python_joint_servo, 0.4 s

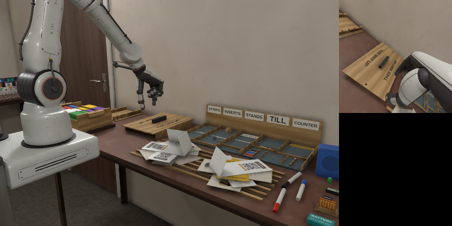R joints -5 8 125 -1 10 -5, 609 71 185, 1 1 -100, 100 9 2, 41, tips 21 23 177, 21 110 178, 9 61 106, -14 58 94, -30 56 84. Torso joints 580. Base. Camera -315 -858 470, 74 63 -25, 65 -76 -2
arm.servo_j([-0.086, 0.139, 2.183, -0.010, 0.183, -0.079])
arm.gripper.move(0.041)
arm.move_thumb(0.021, 0.023, 0.177)
arm.move_index(0.021, 0.110, 0.178)
arm.move_middle(0.009, 0.061, 0.106)
arm.move_ring(-0.014, 0.058, 0.094)
arm.move_little(-0.030, 0.056, 0.084)
torso.move(0.580)
base.move(0.000, 0.000, 0.000)

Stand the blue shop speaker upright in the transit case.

arm.servo_j([0.096, 0.164, 2.148, 0.518, 0.246, -0.788])
arm.move_middle(0.009, 0.061, 0.105)
